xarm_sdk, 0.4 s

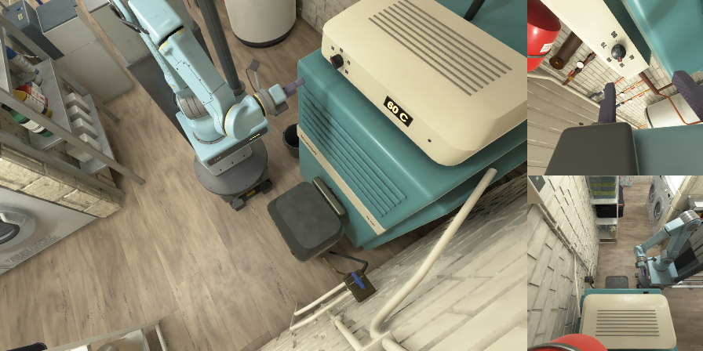R 364 242 998, 0 100 0, -48 0 -88, 72. Base. Camera 755 -17 1507, -40 9 -91, 51 85 -14
arm.set_servo_cartesian([363.8, 242.1, 997.6, -90.1, 28.9, -0.1])
arm.set_gripper_position(847)
base.move(0.0, 0.0, 0.0)

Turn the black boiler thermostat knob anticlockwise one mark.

arm.set_servo_cartesian([363.2, 239.0, 997.5, -90.0, 29.0, 0.0])
